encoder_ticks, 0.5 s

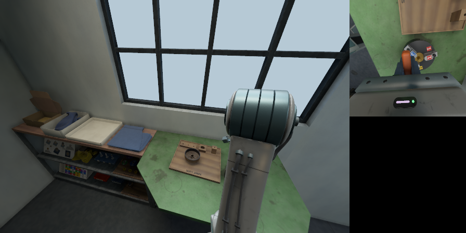R joints 10 16 -31 120 11 46 68, 385 -246 174, 1 0 -100, 90 -43 1, 15. Torso joints 523. Base. Camera 12 137 736, 84 -13 -53, -15 -99 0
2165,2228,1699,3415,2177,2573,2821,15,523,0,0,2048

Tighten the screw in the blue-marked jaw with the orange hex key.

2290,2215,1842,3413,2122,2568,2097,0,523,0,0,2048
